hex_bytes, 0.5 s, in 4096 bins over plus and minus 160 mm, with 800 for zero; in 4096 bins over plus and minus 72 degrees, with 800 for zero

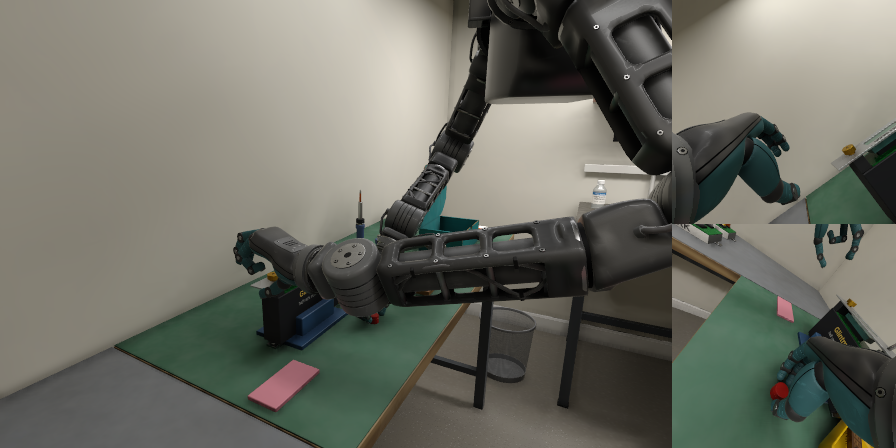R 79 411 818, 0 100 0, -80 0 -60, 29, tips 15 25 124, 24 69 125, 6 69 125, -10 40 66. L -132 235 609, -58 66 47, 51 75 -42, 50, tips 15 -14 124, 24 -79 125, 6 -79 125, -10 -40 66. Base. Camera 432, 0 24 97, 100 1 0

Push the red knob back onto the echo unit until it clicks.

8007FC82A800800800D9980384180180079F8018007968018008008008008008008008008007C4800800800800800800800800800800800800800800800
